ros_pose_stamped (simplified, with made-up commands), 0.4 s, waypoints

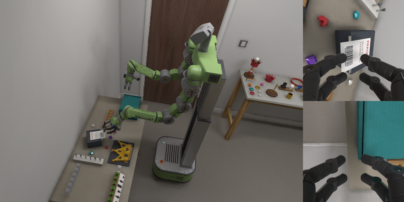R 582 -120 1004, 14 1 -99, -1 100 0, 25, tips 18 -21 146, 18 20 147, -18 20 146, -18 -19 146. L 646 354 947, 65 26 -71, 66 26 70, 22, tips 19 19 146, 18 -19 147, -18 -19 146, -18 19 146. Base. Camera 276 1361 2294, 4 -72 -69, -99 -14 9
right_pose: {position: {x: 0.5824, y: -0.1201, z: 1.0037}, orientation: {x: -0.006, y: 0.998, z: 0.002, w: 0.069}}
right_gripper: {position: 0.0249}
right_thumb: {thumb_x: 0.0181, thumb_y: -0.0205, thumb_z: 0.1464}
right_index: {index_x: 0.0184, index_y: 0.0204, index_z: 0.1470}
right_middle: {middle_x: -0.0184, middle_y: 0.0203, middle_z: 0.1463}
right_ring: {ring_x: -0.0184, ring_y: -0.0194, ring_z: 0.1464}
left_pose: {position: {x: 0.6456, y: 0.3538, z: 0.9471}, orientation: {x: 0.518, y: 0.766, z: 0.315, w: 0.213}}
left_gripper: {position: 0.0216}
left_thumb: {thumb_x: 0.0187, thumb_y: 0.0186, thumb_z: 0.1460}
left_index: {index_x: 0.0184, index_y: -0.0190, index_z: 0.1468}
left_middle: {middle_x: -0.0184, middle_y: -0.0187, middle_z: 0.1463}
left_ring: {ring_x: -0.0184, ring_y: 0.0188, ring_z: 0.1464}
base: {forward: 0.0000, left: 0.0000, turn_left: 0.000}

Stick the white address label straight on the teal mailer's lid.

right_pose: {position: {x: 0.5828, y: -0.1200, z: 1.0035}, orientation: {x: -0.006, y: 0.998, z: 0.002, w: 0.068}}
right_gripper: {position: 0.0247}
right_index: {index_x: 0.0184, index_y: 0.0203, index_z: 0.1470}
right_middle: {middle_x: -0.0184, middle_y: 0.0206, middle_z: 0.1464}
right_ring: {ring_x: -0.0184, ring_y: -0.0197, ring_z: 0.1464}
left_pose: {position: {x: 0.6462, y: 0.3527, z: 0.9407}, orientation: {x: 0.518, y: 0.766, z: 0.316, w: 0.213}}
left_gripper: {position: 0.0219}
left_index: {index_x: 0.0184, index_y: -0.0189, index_z: 0.1468}
left_middle: {middle_x: -0.0184, middle_y: -0.0194, middle_z: 0.1463}
left_ring: {ring_x: -0.0184, ring_y: 0.0187, ring_z: 0.1464}
base: {forward: 0.0000, left: -0.0001, turn_left: 0.000}
